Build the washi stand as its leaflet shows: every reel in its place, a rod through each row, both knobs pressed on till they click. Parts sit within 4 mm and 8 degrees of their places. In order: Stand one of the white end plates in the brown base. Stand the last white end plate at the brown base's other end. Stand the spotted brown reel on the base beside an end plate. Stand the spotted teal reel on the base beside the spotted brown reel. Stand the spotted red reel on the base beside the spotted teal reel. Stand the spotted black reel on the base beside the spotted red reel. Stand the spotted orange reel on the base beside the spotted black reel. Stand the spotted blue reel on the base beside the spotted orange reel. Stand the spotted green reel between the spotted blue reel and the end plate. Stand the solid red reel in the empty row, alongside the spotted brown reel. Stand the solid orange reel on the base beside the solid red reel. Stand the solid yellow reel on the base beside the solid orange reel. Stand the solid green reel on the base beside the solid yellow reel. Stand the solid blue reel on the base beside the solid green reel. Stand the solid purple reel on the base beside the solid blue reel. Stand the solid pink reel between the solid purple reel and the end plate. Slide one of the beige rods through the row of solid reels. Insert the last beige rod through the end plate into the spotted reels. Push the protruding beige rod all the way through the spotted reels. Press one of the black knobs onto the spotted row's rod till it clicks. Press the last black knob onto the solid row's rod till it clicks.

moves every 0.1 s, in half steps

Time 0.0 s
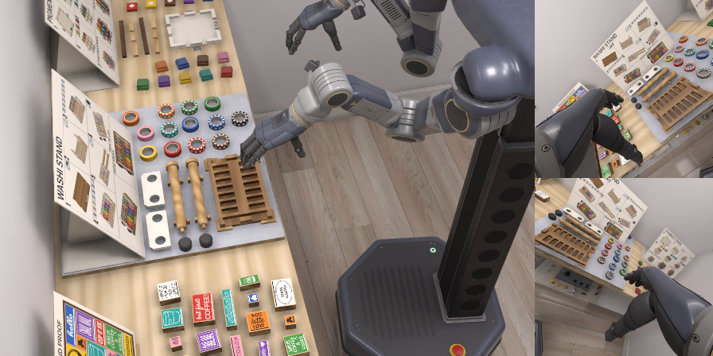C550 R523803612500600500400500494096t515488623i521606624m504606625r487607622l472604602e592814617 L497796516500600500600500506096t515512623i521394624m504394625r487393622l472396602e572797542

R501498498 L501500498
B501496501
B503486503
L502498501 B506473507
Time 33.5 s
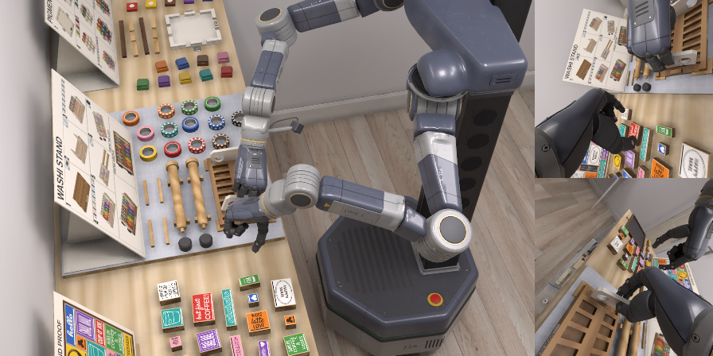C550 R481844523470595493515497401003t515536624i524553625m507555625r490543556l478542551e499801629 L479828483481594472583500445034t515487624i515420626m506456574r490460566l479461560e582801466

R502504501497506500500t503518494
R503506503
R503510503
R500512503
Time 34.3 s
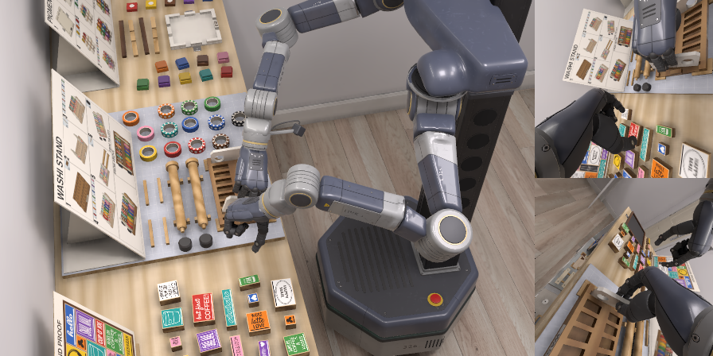C550 R481847525470595493513497401003t515536624i524553625m507555625r490543556l478542551e500803631 L479828483481594472583500445034t515487624i515420626m506456574r490460566l479461560e582801466

R504504501503500487500e499494492 L503498503
R490508499505502476500
R487510497505502473500t504518493m499491495
R490508499504500477500
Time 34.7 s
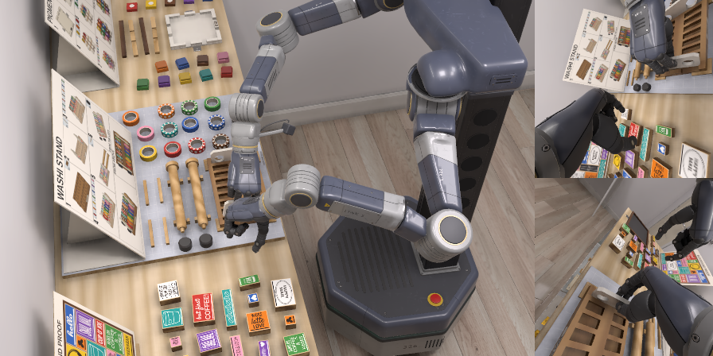C550 R480849524487599497511498401003t515536624i524553625m507555625r490543556l478542551e500802627 L479828483481594472583500445034t515487624i515420626m506456574r490460566l479461560e582801466

R493506499503498479500
R493506499503498481500
R494508500503500484500
R496510502502500489500
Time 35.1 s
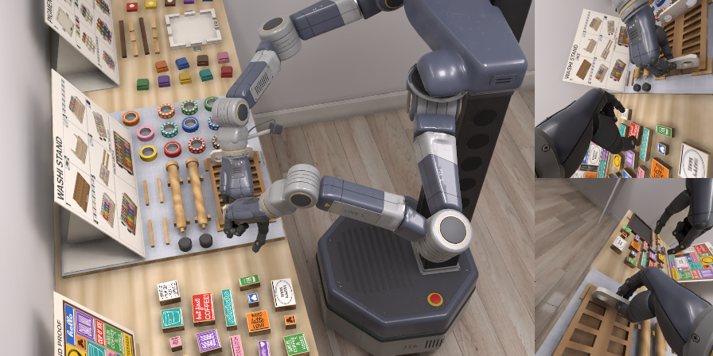C550 R479851524500600499512499401003t515536624i524553625m507555625r490543556l478542551e502802622 L480828483481594472583500445034t515487624i515420626m506456574r490460566l479461560e582801466

R499508502
R503504503499500502500
R503500503
hold
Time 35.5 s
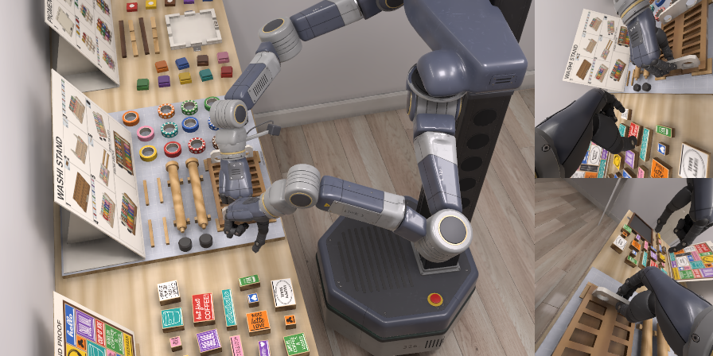C550 R478852524501600499512499401003t515536624i524553625m507555625r490543556l478542551e502803621 L480828483481594472583500445034t515487624i515420626m506456574r490460566l479461560e582801466

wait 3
R503498503t502509497i498495498m499495498
R503496503t500500501i500499500m500499500
R503494503t500499500i500502500m500502500
R502492501t500498500i500503500m500503500
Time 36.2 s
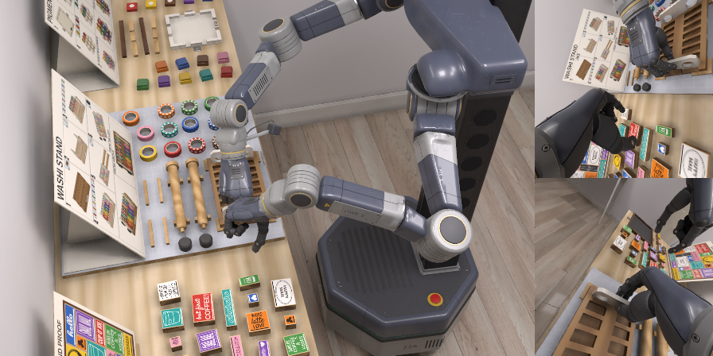C550 R479851524501600499512499401007t515534625i524555626m507556625r490543556l478542551e502803621 L480828483481594472583500445034t515487624i515420626m506456574r490460566l479461560e582801466

R502480501t501497499i500504499m500504499
R500464506t501492500i500510500m500509500r500499502l500499501
R497446521t500485500i500518500m500516500r500500504l501497503e486474517
R495434536t500482500i500521500m500519500r500499504l501498505
